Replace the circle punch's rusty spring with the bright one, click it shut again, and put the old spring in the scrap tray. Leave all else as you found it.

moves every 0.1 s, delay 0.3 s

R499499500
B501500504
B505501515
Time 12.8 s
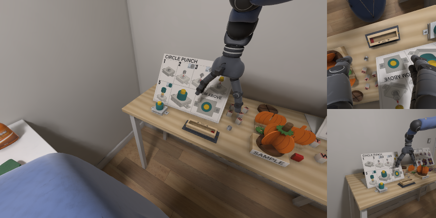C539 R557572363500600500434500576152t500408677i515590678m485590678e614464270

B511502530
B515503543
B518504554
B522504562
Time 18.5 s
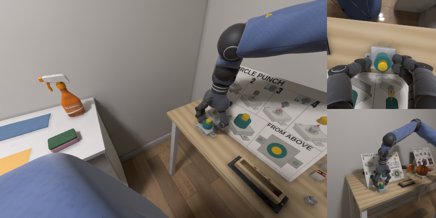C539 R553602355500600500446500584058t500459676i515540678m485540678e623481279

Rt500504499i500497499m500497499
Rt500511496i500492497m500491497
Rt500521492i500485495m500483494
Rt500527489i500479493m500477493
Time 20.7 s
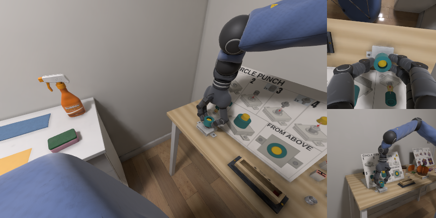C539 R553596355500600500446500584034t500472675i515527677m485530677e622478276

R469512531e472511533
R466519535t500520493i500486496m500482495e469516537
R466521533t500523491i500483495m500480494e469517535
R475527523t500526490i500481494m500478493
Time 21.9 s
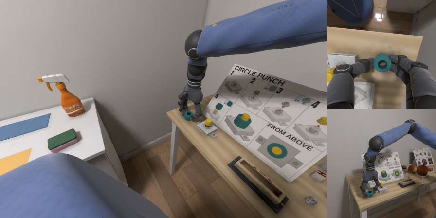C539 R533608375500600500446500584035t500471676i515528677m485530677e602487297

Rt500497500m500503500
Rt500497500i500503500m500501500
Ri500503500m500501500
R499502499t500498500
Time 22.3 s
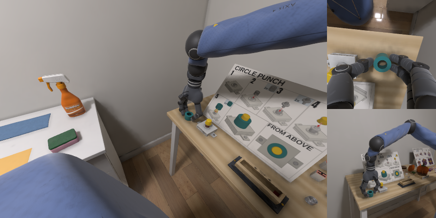C539 R534608375500600500446500584042t500468676i515531677m485533678e603487297

R499505500t500498501i500502501
R499504500
hold
hold
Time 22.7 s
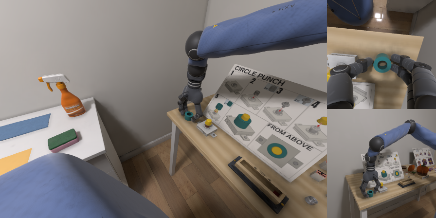C539 R533609375500600500446500584048t500464676i515535677m485535678e603487297

R499487499e498491496
R500473499e497483491
R503464496e500480487
R507464492t500505500i500496500m500497501e504481484
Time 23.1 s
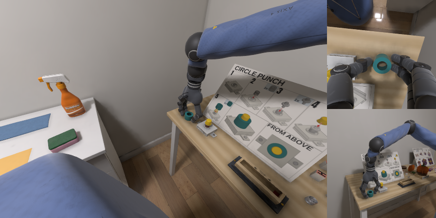C539 R533609375500600500446500584049t500463677i515535678m485535678e603488298

R517472482i500495500m500496501e515484478
R526480473t500505500i500495500m500495500e526488473
R531483468t500505500i500495500m500494500e531489469
R531485468t500504499i500497499m500497499e530491469
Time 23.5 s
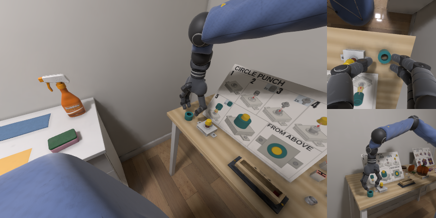C539 R536594373500600501446500584046t500466677i515534678m485534678e603479292

R525492473t500513496i500491497m500490497e525495474
R519500480t500504499i500497499m500497499
R511513489t500509498i500493499m500493499
R503524496t500494502i500503502m500503502
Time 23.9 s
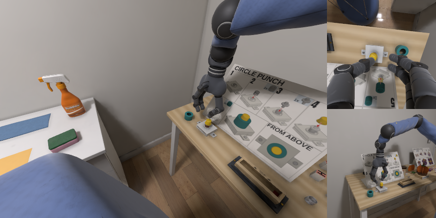C539 R549588360500600501446499584034t500471676i515528678m485528678e616474279

R499523500
R498515500
R499506499
R499501499m500501500
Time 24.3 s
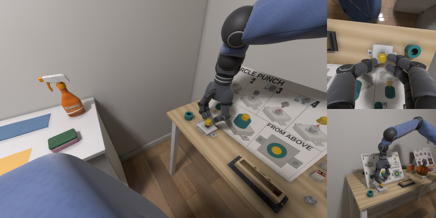C539 R554595355500600500446500584026t500476675i515524677m485524677e622477275

hold
hold
hold
hold
R499500500
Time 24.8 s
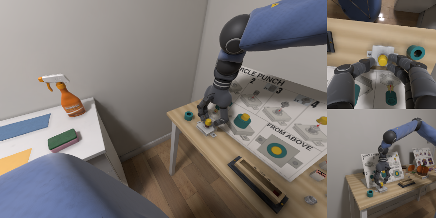C539 R554598355500600500446500584033t500472676i515527678m485527678e623479277

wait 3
Rt500504500i500495500m500495500
hold
Rt500504500i500495500m500495500
Rt500504500i500495500m500495500
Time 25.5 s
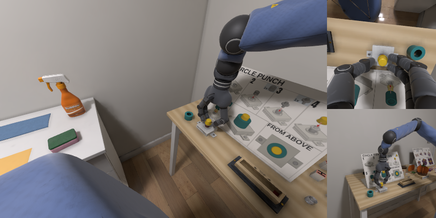C539 R554598355500600500446500584033t500472676i515527678m485527678e623479277

Rt500504500i500495500m500495500
Rt500504500i500495500m500495500
Rt500504500i500495500m500494500
Rt500504500i500495500m500494500
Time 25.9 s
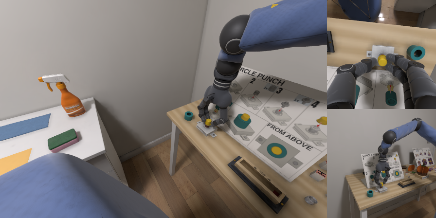C539 R554598355500600500446500584021t500477676i515521678m485521678e623479277

Rt500499500i500499500m500499500
Rt500503499i500497499m500497499
Rt500507497i500495497m500495497
Rt500510496i500493497m500493497
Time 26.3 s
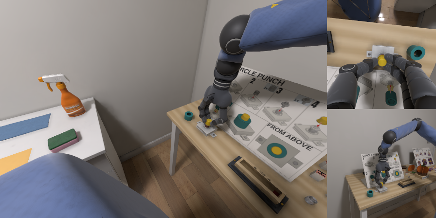C539 R554598355500600500446500584013t500480677i515516679m485516679e623479277

hold
Rt500509497i500493498
hold
hold
